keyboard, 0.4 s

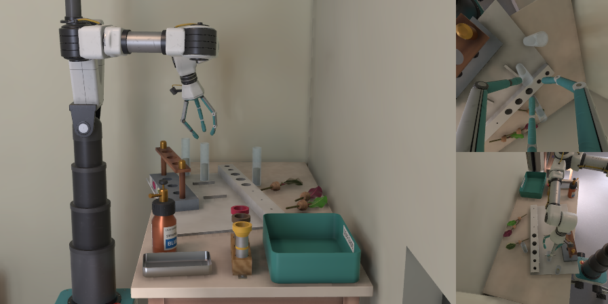R -85 509 2406, 24 95 21, 81 -31 49, 51, tips 0 -32 200, 28 16 200, -27 16 199. Base. Camera 705, 0 24 97, 100 0 0

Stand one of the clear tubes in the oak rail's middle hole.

> d1 f29 s1 k3 j3 x1 thumb 0 2 0 index -1 -1 0 middle 1 -1 0
